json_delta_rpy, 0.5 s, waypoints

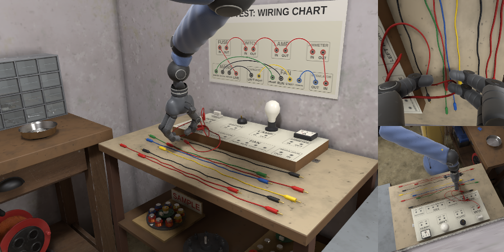R 816 -158 58, 15 14 -98, -93 35 -9, 30, tips 0 -27 159, 15 25 160, -15 25 160. Base. Camera -93 -909 496, 75 58 -32, 60 -80 -4

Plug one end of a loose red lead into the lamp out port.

{"arm": {"position": {"x": -21.4, "y": 1.4, "z": 11.2}, "rotation": {"roll": 22.0, "pitch": 0.4, "yaw": -24.3}, "thumb": {"thumb_x": 0.0, "thumb_y": -0.1, "thumb_z": 0.0}, "index": {"index_x": 0.0, "index_y": 0.2, "index_z": -0.1}, "middle": {"middle_x": 0.0, "middle_y": -0.2, "middle_z": -0.1}}, "base": {"forward": 0.1, "left": 0.1, "turn_left": 0.1}}
